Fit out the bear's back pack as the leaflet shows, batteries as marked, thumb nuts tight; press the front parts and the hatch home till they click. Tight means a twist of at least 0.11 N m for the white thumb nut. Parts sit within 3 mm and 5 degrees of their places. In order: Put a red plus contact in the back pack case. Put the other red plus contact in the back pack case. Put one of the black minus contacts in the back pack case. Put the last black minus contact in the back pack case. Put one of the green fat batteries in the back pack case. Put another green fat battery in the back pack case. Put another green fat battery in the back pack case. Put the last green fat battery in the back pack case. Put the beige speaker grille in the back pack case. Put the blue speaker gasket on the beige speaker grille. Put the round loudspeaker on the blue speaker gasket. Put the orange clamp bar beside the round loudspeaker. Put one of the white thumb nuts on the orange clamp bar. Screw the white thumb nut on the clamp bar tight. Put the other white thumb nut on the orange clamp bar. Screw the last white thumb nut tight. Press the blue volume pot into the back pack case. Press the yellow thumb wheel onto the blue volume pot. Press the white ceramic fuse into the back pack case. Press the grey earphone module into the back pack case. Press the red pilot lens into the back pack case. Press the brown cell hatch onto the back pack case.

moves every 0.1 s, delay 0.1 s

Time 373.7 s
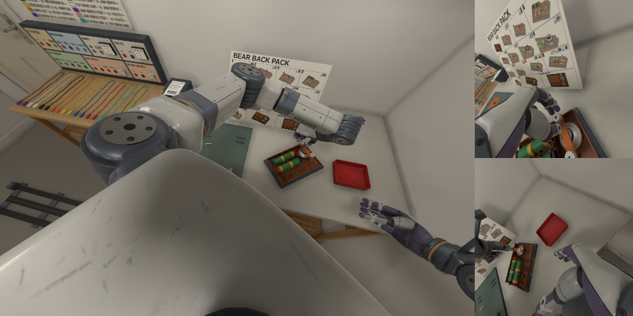C560 R595618278426541553566560546096t515488623i521606624m504606625r487607622l472604602e614569159 L571638352500600499544499410018t515470624i524438625m507437625r490460566l479461559e505570352 E547560

L500500499500502500500t500497500i500505500m500505500
L500500500500503500500t500496500i500505500m499500500
L500500500500508500500t500498499i500502499m499502499
L500500499500516500500t501493498i499504498m499505498r500500498l500500499
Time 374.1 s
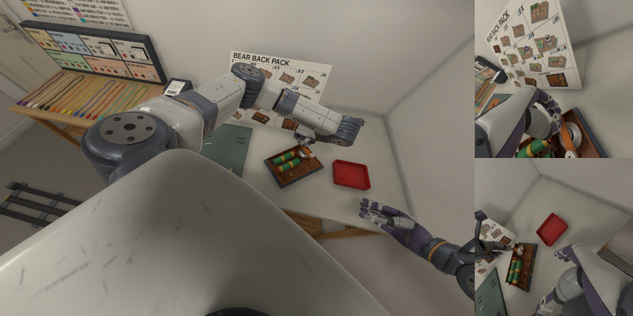C560 R595618278426541553566560546096t515488623i521606624m504606625r487607622l472604602e614569159 L571638352500600500541500409012t515468624i524442626m507440626r490460566l479461559e504570352 E547560

L500500500500531500500t501489496i499505497m500507497r500500497l501500497e482487513
L500500500500544500500i499505498
L499500500500550500500r500500497l501499497
L500499500500551500500t500489497m500506498r500500497e462483517
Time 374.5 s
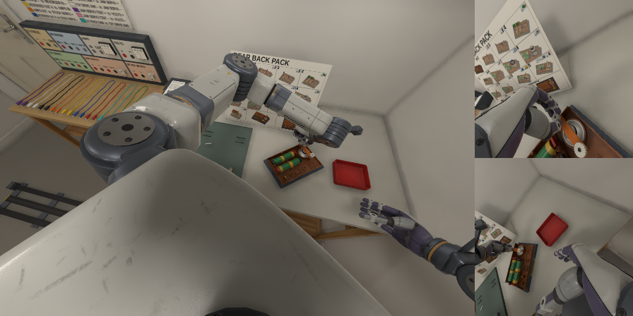C560 R595618278426541553566560546096t515488623i521606624m504606625r487607622l472604602e614569159 L571638352500600500503500400009t516466624i524444624m506441625r490460563l479461557e497566357 E547560

L500499500500550500500t500487496i498506498m500507497l500500498
L500500500499547500500t500485495r500500497l500500498e465483512
L500500500499543499500i498507498m499508497l500500498
L500499500499540499500r499499497l500499498
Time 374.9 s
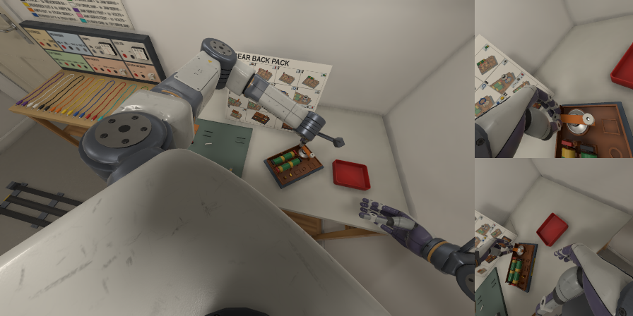C560 R595619278426541553566560546096t515488623i521606624m504606625r487607622l472604602e614569159 L571638352499600500437500422009t516466624i524444625m507442625r491460560l479460554e483560362 E547560

L500499500500536499500l500499498e481485505
L500500500500532499500
L500500500499528500500t499485495r500499499l500499499
L500500500499525500500
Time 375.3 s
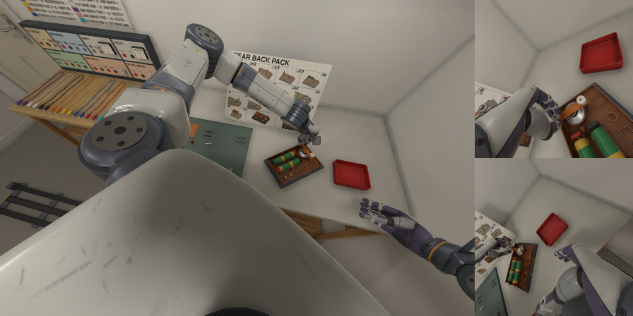C560 R595618278426541553566560546096t515488623i521606624m504606625r487607622l472604602e614569159 L571638351500600500407500464008t516466624i523444625m505442625r490459557l479459552e476554364 E547560

L500500500500521500500t499490497i499504498m501505497r500499499l500499499
L500500501500517500500r500499499e507481500
L500499501500510500500r500499499
hold
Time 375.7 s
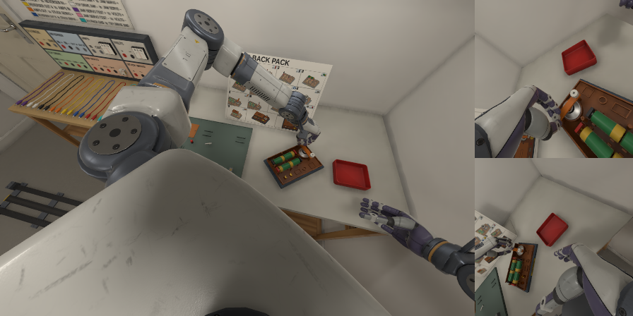C560 R595618278426541553566560546096t515488623i521606624m504606625r487607622l472604602e614569159 L571638351500600500400500494009t515466624i523444625m506441625r490458556l478458551e477547365 E547560

Lm499506498
hold
hold
L500498501500498500500t500495499i500502500m500503499
L500497501500496500500t500501500i500501500m501500500
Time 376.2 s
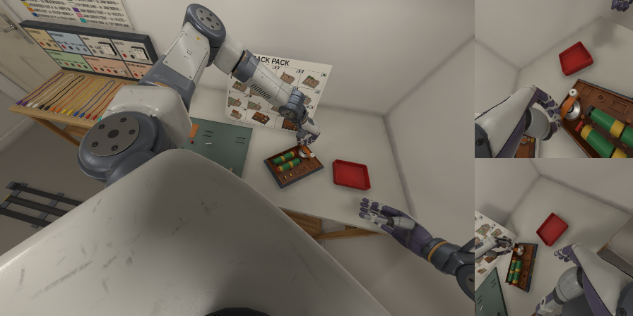C560 R595618278426541553566560546096t515488623i521606624m504606625r487607622l472604602e614569159 L571638351500600500400500497009t515467624i523443625m506441625r490457556l478458551e478546365 E547560

L500498500500493500500t500502500i500498500m501498500
L500498500500489500500t500504499i500496499m500496499
L500500500500480500500t500505500i500492500m500493500r500501502l500501501
L500500500500472500500t500503500i500492500m500494500r500503503l501503503
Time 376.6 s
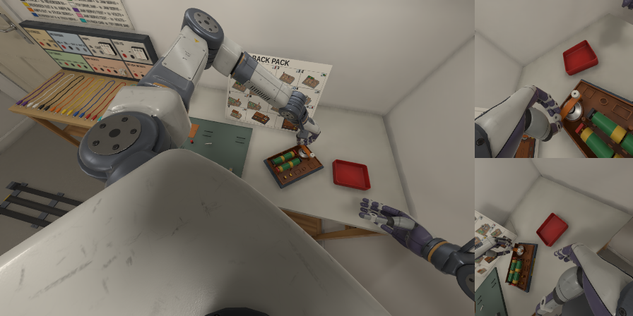C560 R595618278426541553566560546096t515488623i521606624m504606625r487607622l472604602e614569159 L571637352500600500401500487014t515469624i524441625m507439625r490457556l478458551e476548365 E547560

L500500499500466500500i500495500m500497500r500502506l500501504e504519498
L501500500500461500500i500499500r500501504l500501503
L501501500500456500500r500500503l500499504e524516494
L501501500500451500500r500500502l501501504
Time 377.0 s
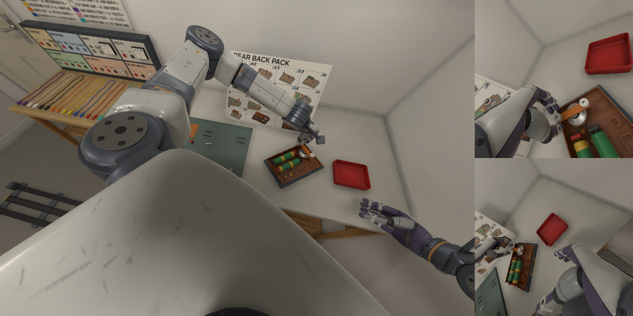C560 R595618278426541553566560546096t515488623i521606624m504606625r487607622l472604602e614569159 L571637352500600499417500444024t515472624i524434625m506434625r490460561l478460555e477556364 E547560

L501500499501447501500r500500502l501501504e540515488
L500501499501445501500r500500502
L500500499500443501500r500500502e544517481
L500501500500444501500i500499500r500500502
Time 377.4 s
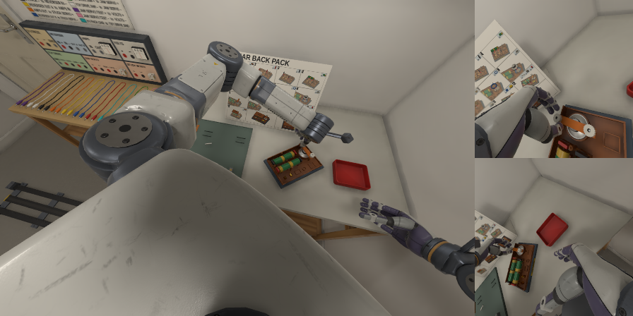C560 R595618278426541553566560546096t515488623i521606624m504606625r487607622l472604602e614569159 L571637352501600500475500403024t515472624i524434625m506434625r490460564l479461559e491563360 E547560

L500500499500449501500
L500501499500457502500e529513481
L500501499500473501500
hold
